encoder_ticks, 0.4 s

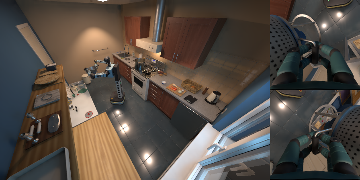R joints 84 44 -64 89 107 -88 -43, 520 -120 216, 0 52 -86, 0 86 52, 0, tips 19 -4 129, 19 4 131, -19 5 130, -19 -4 130. L joints 104 46 -93 88 -57 77 130, 522 122 215, -1 -51 -86, 1 86 -51, 0, tips 19 4 130, 19 -5 129, -19 -3 129, -19 5 130. Torso joints 675. Base. Camera -798 1840 1330, 10 -75 -66, -99 -13 0
3000,2549,1316,3064,3261,1042,1562,0,19,-4,129,19,4,131,-19,5,130,-19,-4,130,3235,2577,988,3050,1395,2925,3528,0,19,4,130,19,-5,129,-19,-3,129,-19,5,130,675,0,0,2048

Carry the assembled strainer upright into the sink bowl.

3001,2553,1317,3069,3262,1042,1563,0,19,21,111,19,-34,96,-19,-31,99,-19,34,96,3237,2581,989,3054,1395,2926,3530,0,19,-23,110,19,32,98,-19,33,98,-19,-32,98,675,21,-108,1926
